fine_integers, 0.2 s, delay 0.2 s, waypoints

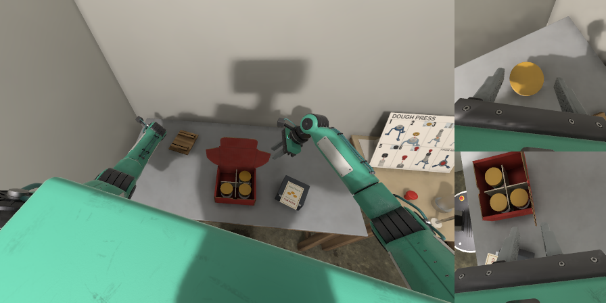R 627 -34 230, -10 46 -88, 98 20 -1, 34. L 645 625 75, 30 60 -75, 89 -45 -1, 80. Base. Camera 126 23 916, 54 16 -83, 29 -96 0
62666,-3433,22981,-17226,-21052,-4265,3420,64458,62531,7451,-22414,-13712,-8498,8029,0,0,0

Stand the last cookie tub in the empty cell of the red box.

62587,-3509,23037,-17256,-21033,-4317,3420,64764,63208,6290,-22484,-13663,-8437,8029,39,35,0
